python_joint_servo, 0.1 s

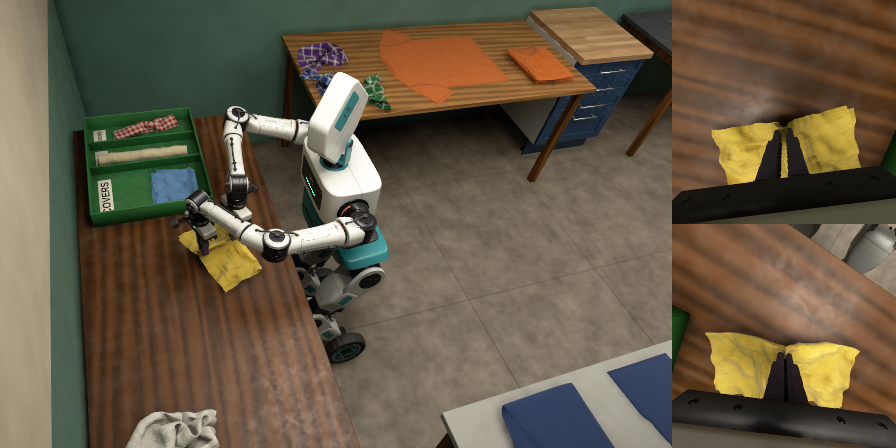R joints 104 15 -99 99 97 -80 63, 430 -4 65, 10 3 -99, -34 94 -1, 2. L joints 96 9 -93 63 97 -92 -106, 546 40 68, -2 0 -100, 35 -94 0, 9. Torso joints 260. Base. Camera 690 1252 1606, -32 -59 -74, -93 34 12
right.servo_j([1.816, 0.268, -1.727, 1.736, 1.697, -1.405, 1.099])
right.gripper.move(0.002)
left.servo_j([1.679, 0.160, -1.616, 1.100, 1.693, -1.603, -1.846])
left.gripper.move(0.009)
torso.move(0.260)
base.move(0.000, 0.000, 0.000)

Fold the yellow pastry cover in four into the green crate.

right.servo_j([1.840, 0.280, -1.691, 1.720, 1.736, -1.441, 1.056])
right.gripper.move(0.000)
left.servo_j([1.705, 0.153, -1.592, 1.072, 1.710, -1.639, -1.850])
left.gripper.move(0.005)
